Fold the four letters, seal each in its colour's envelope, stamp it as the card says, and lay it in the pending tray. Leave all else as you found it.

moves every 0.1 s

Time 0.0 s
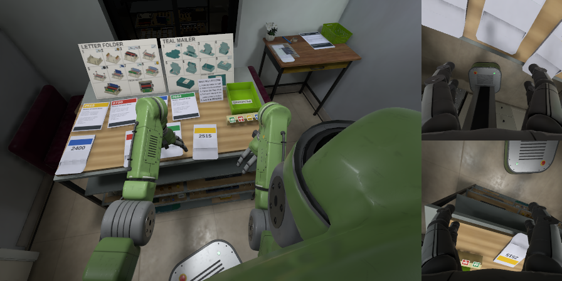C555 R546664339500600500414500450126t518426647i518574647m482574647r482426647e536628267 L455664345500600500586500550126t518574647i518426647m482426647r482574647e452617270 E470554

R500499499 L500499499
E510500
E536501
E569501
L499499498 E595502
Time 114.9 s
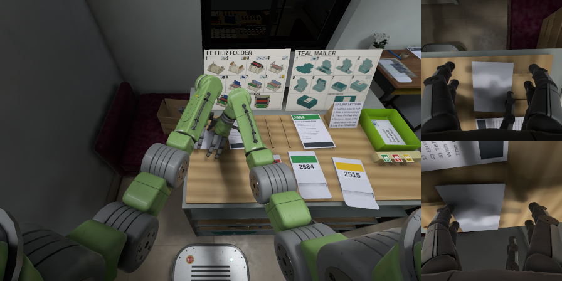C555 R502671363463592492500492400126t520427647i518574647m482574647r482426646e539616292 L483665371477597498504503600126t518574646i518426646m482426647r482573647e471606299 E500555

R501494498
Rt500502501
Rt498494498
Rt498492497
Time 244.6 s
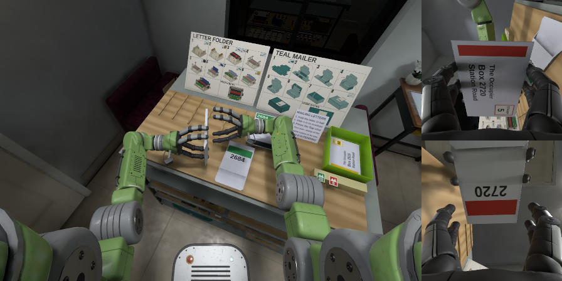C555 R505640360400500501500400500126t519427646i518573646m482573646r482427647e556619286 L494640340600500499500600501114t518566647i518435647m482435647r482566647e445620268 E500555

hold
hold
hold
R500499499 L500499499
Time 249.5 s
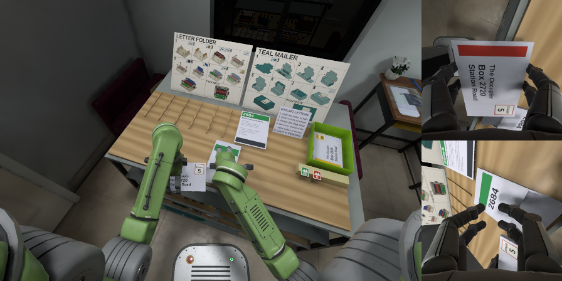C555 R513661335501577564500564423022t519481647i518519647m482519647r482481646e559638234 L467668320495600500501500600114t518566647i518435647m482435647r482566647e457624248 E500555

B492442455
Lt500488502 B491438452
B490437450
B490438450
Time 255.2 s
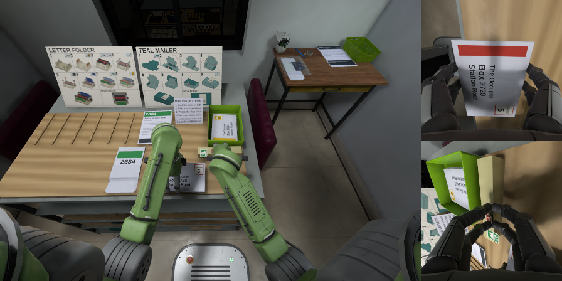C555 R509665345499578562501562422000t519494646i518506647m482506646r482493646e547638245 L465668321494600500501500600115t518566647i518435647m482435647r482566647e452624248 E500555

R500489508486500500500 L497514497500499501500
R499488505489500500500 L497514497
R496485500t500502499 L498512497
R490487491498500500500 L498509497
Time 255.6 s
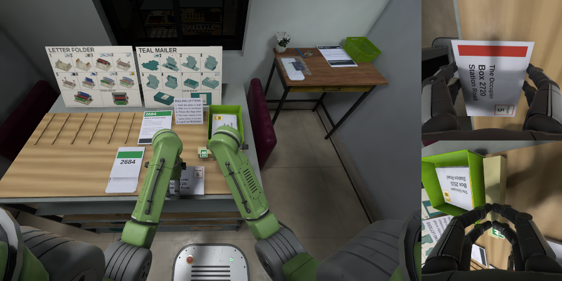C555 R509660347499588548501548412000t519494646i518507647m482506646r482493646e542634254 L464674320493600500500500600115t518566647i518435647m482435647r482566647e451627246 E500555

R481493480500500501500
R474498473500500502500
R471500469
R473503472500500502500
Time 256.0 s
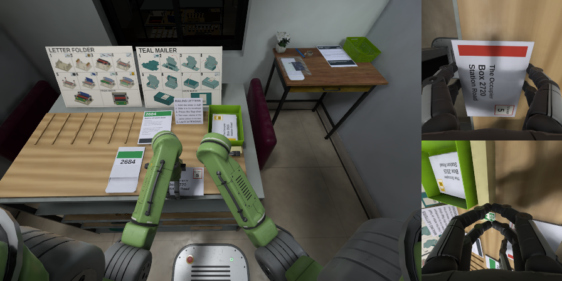C555 R498658337497588547500547412000t519494646i518506646m482506646r482493646e542633251 L463676319493600500500500600115t518566647i518435647m482435647r482566647e451628246 E500555

R479508477
R486512482
R490512486
R494509491
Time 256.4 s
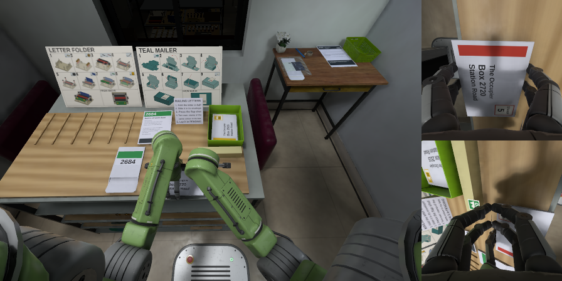C555 R492661330497588548500548412000t519494646i518506646m482506646r482493646e543634248 L463676319493600500500500600115t518566647i518435647m482435647r482566647e451628246 E500555

hold
R500501498
hold
hold
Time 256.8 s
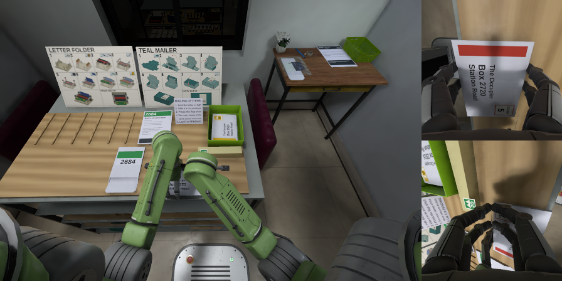C555 R491663329496588547500547412000t519494646i518506646m482506646r482493646e543635247 L463676319493600500500500600115t518566647i518435647m482435647r482566647e451628246 E500555

hold
R501504498
R501509496499501501500
R501511496i500497498
R500511497499500500500
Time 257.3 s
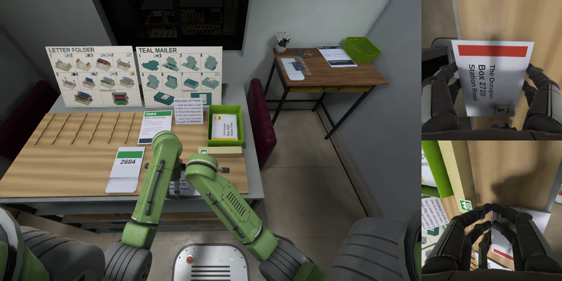C555 R491666328496588546499546411000t519494646i518506646m482506646r482493646e544635246 L463676319493600500500500600115t518566647i518435647m482435647r482566647e451628246 E500555

R500509498497500500500
R500506498493500500500
R500504499488500500500
R500504499483499500500
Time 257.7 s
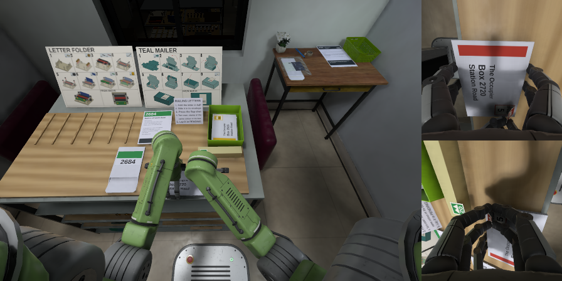C555 R491670327496593538499538407000t519494646i518507646m482506646r482493646e542634249 L463676320493600500500500600115t518566647i518435647m482435647r482566647e451628246 E500555

R500503500481499500500 Lt500488502r500473503
R500503500480499500500
R500503499480499499500
R500502499480499499500
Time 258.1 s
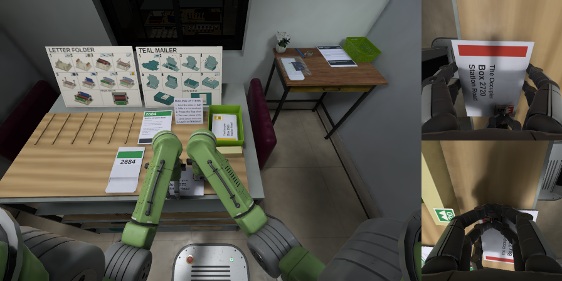C555 R491672326496599510500510401000t519494646i518507646m482506646r482493646e536629259 L463676319493600500500500600114t518566647i518435647m482435647r482566647e451628246 E500555

R500502499480499498500
R500503500481500498500 L501499499500499500500
R500503500485500498500
R500504499488500499500
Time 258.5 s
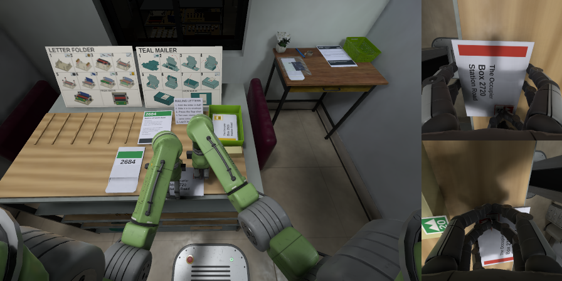C555 R491673326499599484501484401000t519494646i518507646m482506646r482493646e531621270 L464676319493600499499501600114t518566647i518435647m482435647r482566647e451628245 E500555

R500507498493499499500
R500510498496500499500r500505499
R500510497i500496499
hold
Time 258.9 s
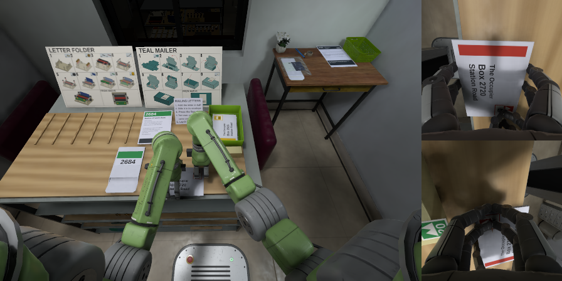C555 R490674327499597478501478403000t519494646i518507646m482507646r482495644e530619275 L463676319493600500499500600114t518566647i518435647m482435647r482566647e451628246 E500555

hold
Ri500496498r500502500
R500507495
R500502495
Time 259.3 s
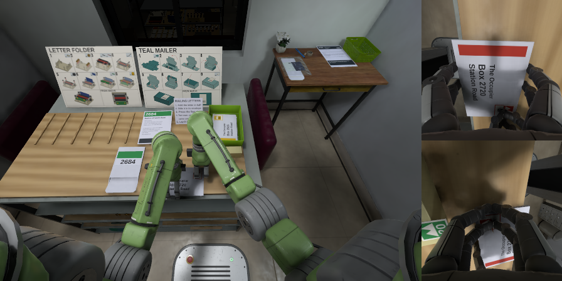C555 R491674327499597478501478403000t519494646i518507646m482508646r482495644e530619274 L463676319493600500499500600114t518566647i518435647m482435647r482566647e451628246 E500555

R501497496
R502497496
R503497496
hold
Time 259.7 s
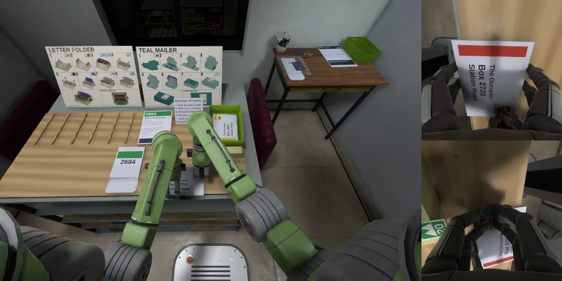C555 R491673325500597477501477403000t519494646i518507646m482507646r482494645e530618273 L464676319493600499499500600114t518566647i518435647m482435647r482566647e451628245 E500555

hold
hold
L500500499
hold
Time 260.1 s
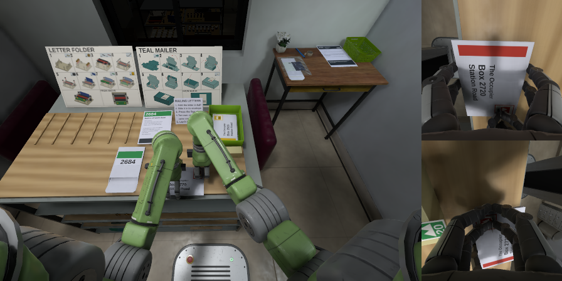C555 R491673325500597477501477403000t519494646i518507646m482507646r482494645e530618273 L464676319493600499499500600114t518566647i518435647m482435647r482566647e451628246 E500555

R501500500
R501501501
R501502501
R500503500
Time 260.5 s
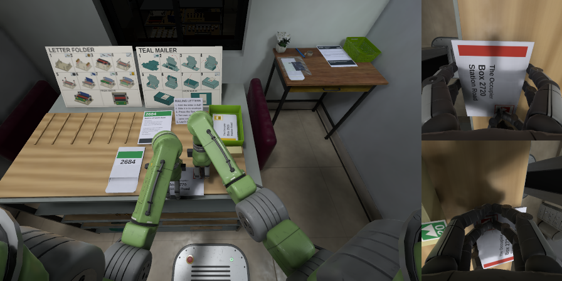C555 R491673326500597477501477403000t519494646i518507646m482508646r482495645e530618274 L464676319493600499499500600114t518566647i518435647m482435647r482566647e451628246 E500555

R500506499
R500509499
hold
hold
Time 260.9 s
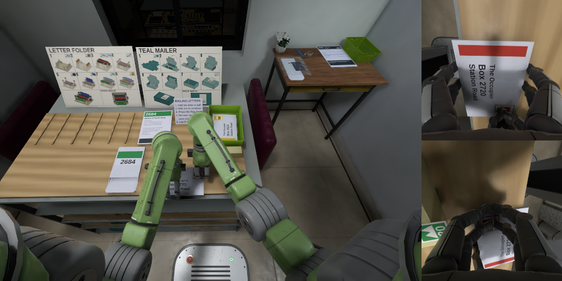C555 R491674327499597478501478403000t519494646i518507646m482509646r482497644e530619275 L463676320493600500499500600114t518566647i518436647m482436647r482566647e451628246 E500555

Ri500510500m500509500r500495503
Ri500509500r500493505
Rt500502499i500510500m500508499r500491505
Ri500512501m500507498r500489505
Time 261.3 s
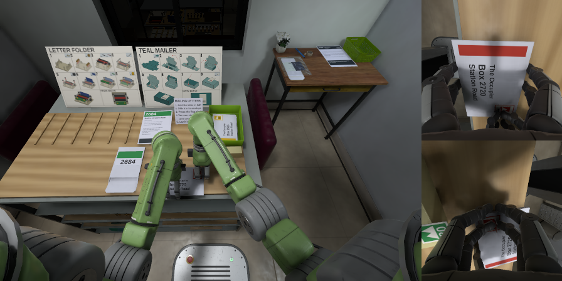C555 R491675327499597478501478403002t519495646i518514646m482515646r482499643e530619274 L463676319494600500499500600114t518566647i518435647m482436647r482566647e451628246 E500555

Rt500502500i500512501m500508498r500485506
Ri500512501m500509499r500483506
Rt500501500i500512501m500512501
Ri500512499m500516502r500484506
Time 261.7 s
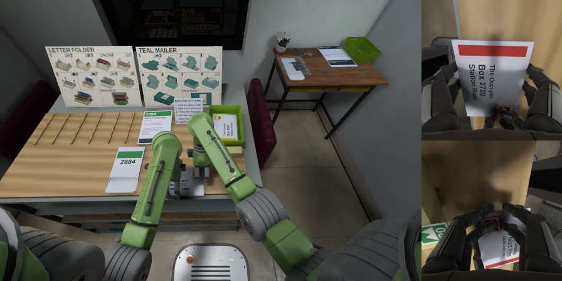C555 R491675327499597478500478403015t519497645i518529647m482521644r482499641e530619274 L463676319494600500499500600114t518566647i518435647m482436647r482566647e451628245 E500555

Rm500517503
hold
Ri500503500m500514500r500497503
Rm500504499r500500503
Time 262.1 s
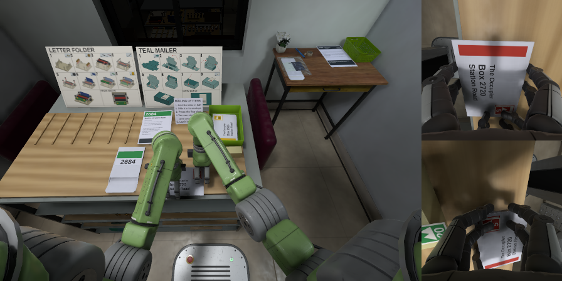C555 R491675327499597478501478403024t519497645i518537646m482537647r482497641e530619274 L463676319493600499499500600114t518566647i518435647m482436647r482566647e451628246 E500555

R500503498m500500499r500502502
R500495498r500501502
R500487498r500497504
R500487496501499500500r500494504
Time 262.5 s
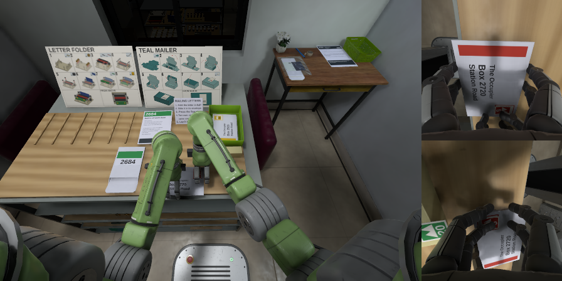C555 R491674326500597477501477403024t519497645i518538646m482538646r482499643e530618274 L464676319494600500499500600114t518566647i518435647m482436647r482566647e451628245 E500555

R500493494502500500500r500493504
R501499493502500500500r500495502
R501502494502500500500
R500506495
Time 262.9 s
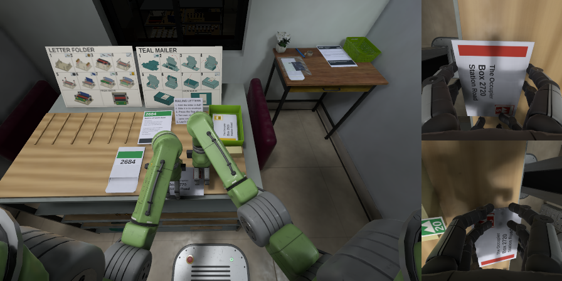C555 R491672324500598479501479402024t519497645i518538646m482538646r482493647e531618271 L464676319493600500499500600114t518566647i518435647m482436647r482566647e451628246 E500555

R500510496
R500511497
R500511496r500498501
R500510495r500494503
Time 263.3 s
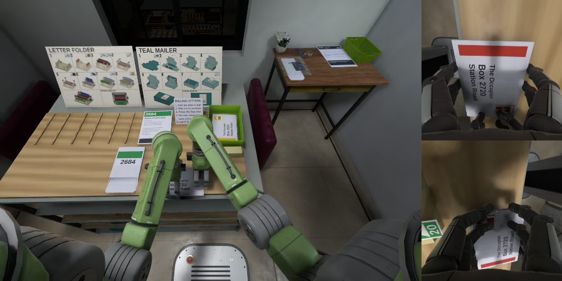C555 R491674324499598481501481402024t519497645i518538646m482538646r482496644e531620270 L463676319493600499499500600114t518566647i518435647m482436647r482566647e451628246 E500555

R501507495r500491505
R502499497500500499500r500489505
R503491498501500499500r500486506
R508485500503500500500r500484506
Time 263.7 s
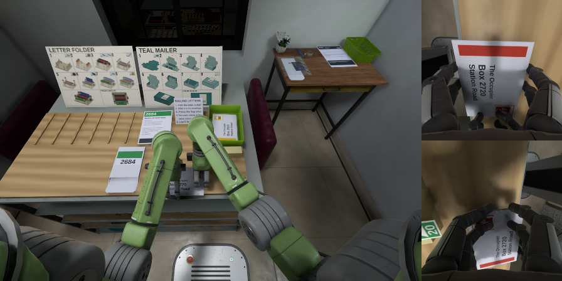C555 R491673323499598481501481402024t519497645i518538646m482538646r482492646e532620270 L464676319494600499499500600114t518566647i518435647m482436647r482566647e451628246 E500555

R515482501504500502500r500489504
R527480500506500505500r500501500
R535480499507499506500r500507498
R532484498507500506500r500508498 Lr500472504
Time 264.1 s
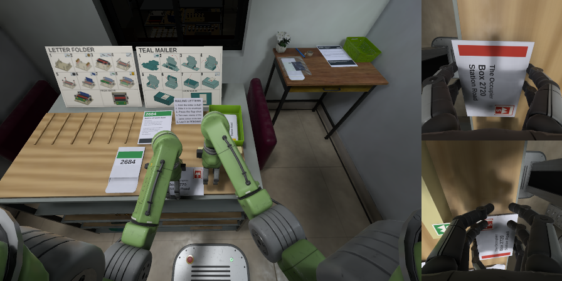C555 R499666324494599488501488401024t519497645i518538646m482538646r482484649e539620262 L464676319494600499499501600114t518566647i518435647m482436647r482566647e451628245 E500555

R523489499505500504500r500506498
R512495499r500503499
hold
hold
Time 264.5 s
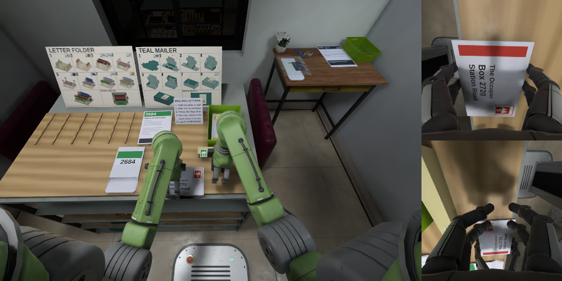C555 R507663324489599494502494400024t519497645i518538646m482538646r482491647e542621259 L463676319493600499499500600114t518566647i518436647m482436647r482566647e451628246 E500555

hold
R506498501501500500500t500487501i500482500m500482500r500489500 L500494499500498500500
R514498502502500499500t500477501i500488500m500488500r500483500 L500487499499494500500
R524497505502500498500t500474501i500496500m500496500r500479500 L501477499499490499500
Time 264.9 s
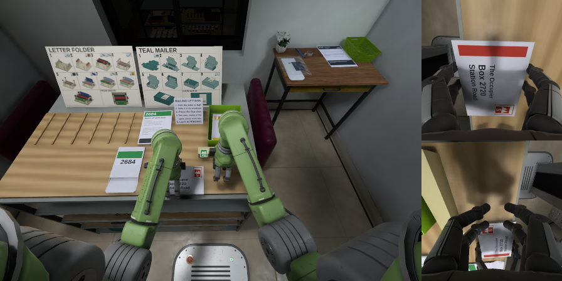C555 R509662325490599495502495400025t519486646i518527647m482527646r482484646e542621258 L464673319494600499495501600114t518566647i518435647m482436647r482566647e451626246 E500555

R532497506502500498500t500478500i500509500m500510500r500480500 L502472500498487498500
R540495509503500498500t500481500i500515500m500516500r500481500 L509472509498484498500
R543494510504500497500t500482500i500518500m500518500r500481500e508498496 L518478519498481497500e506483527
R545494511504501497500t500482500i500519500m500518500r500481500 L528483529498480497500e510486538
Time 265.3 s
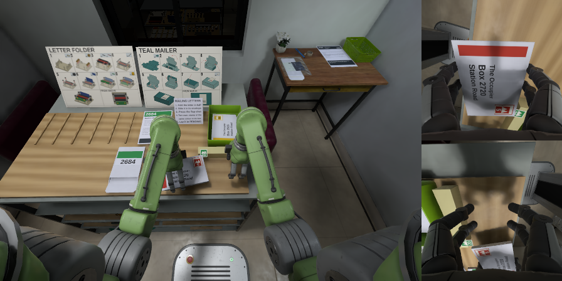C555 R525661329493600499502499400065t519459647i518540647m482540647r482460647e545621258 L467663323498600495473504596114t518566647i518435647m482436647r482566647e453619253 E500555

R545495511504501497500t500482500i500519500m500519500r500481500 L534487536497479497500
R546495511504500496500t500482500i500519500m500519500r500481500 L537489539497477497500
R545495510504500496500t500483500i500518500m500519500r500481500 L537491539498476496500
R541494508504500497500t500487500i500516499m500516499r500483499 L536493537499475496500
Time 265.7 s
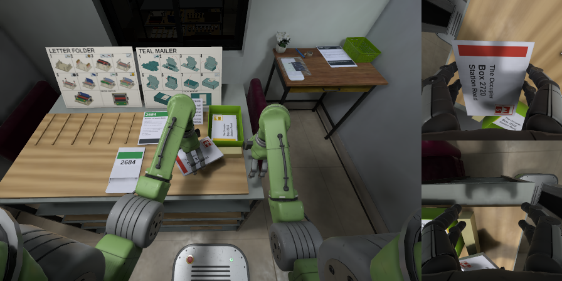C555 R541660333496600504502504400106t519438647i518561647m482561647r482440647e548622258 L480660336503600491448509585114t518566647i518435647m482436647r482566647e459612271 E500555

R536495507504500497500e506498502 L535495536499475496500e508494521
R527496505t500494500m500504500 L534496536498475496500
R518497503502500498500r500499500 L534496537497475496500
R508498502t500499499 L535496538498475496500
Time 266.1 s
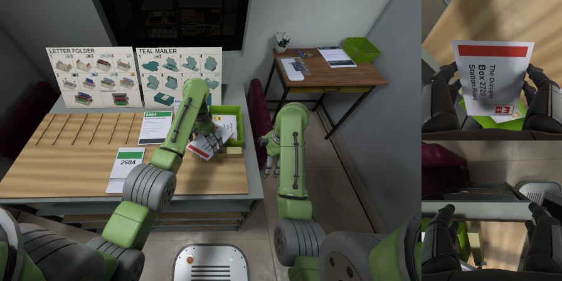C555 R555658336499600508502508400126t519426647i518574646m482574646r482426646e550622259 L495658352511599489422515561114t518566647i518435647m482436647r482566647e465605288 E500555

R502499500 L535497537499474496500
Rt500501500 L534496537499474496500
L533496535499475496500
Re500499501 L529496531499478496500e514490527
